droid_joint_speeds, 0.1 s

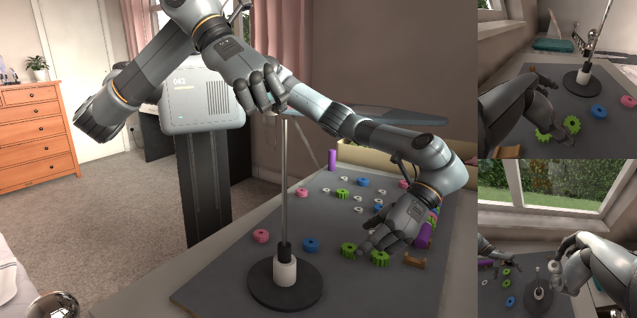R joints 72 25 -31 90 56 -91 60, 640 49 386, -14 40 -91, 98 15 -9, 8, tips 17 29 108, 25 61 109, 6 45 64, -13 42 57. L joints 40 44 -19 58 100 -83 -24, 616 276 77, -41 -49 -77, -79 62 3, 71, tips 16 12 122, 29 -106 123, 6 -44 75, -13 -41 66. Torso joints 610. Base. Camera 1114 -111 489, -92 20 -34, 23 97 -5

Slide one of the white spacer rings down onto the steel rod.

[0.02, -0.04, -0.05, 0.04, -0.06, -0.01, 0.07, 1.00, 0.000, 0.000, 0.000, 0.000, 0.000, 0.000, 0.000, 0.000, 0.000, 0.000, 0.000, 0.000, 0.05, 0.01, -0.04, -0.05, -0.04, -0.05, -0.10, 0.28, -0.001, -0.051, 0.010, -0.002, 0.042, 0.006, 0.000, 0.000, 0.000, 0.000, 0.000, 0.000, 0.000, 0.000, 0.000, 0.00]
